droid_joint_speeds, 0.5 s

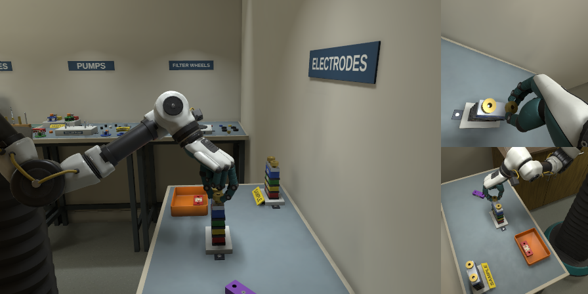R joints 24 18 93 -8 -91 44, 518 -416 141, 1 1 -100, 65 -76 0, 18, tips 15 30 124, 23 63 125, 7 63 126, -10 41 57, -22 41 52. Torso joints 441. Base. Camera 196 -998 432, 48 84 -26, 87 -49 0

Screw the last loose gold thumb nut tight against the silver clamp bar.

[0.55, -0.25, -0.95, -0.63, -0.61, 1.53, 0.97, 0.000, 0.000, 0.000, 0.000, 0.000, 0.000, 0.000, 0.000, 0.000, 0.000, 0.002, -0.002, -0.001, 0.003, -0.003, 0.000, 0.000, 0.000, 0.000]
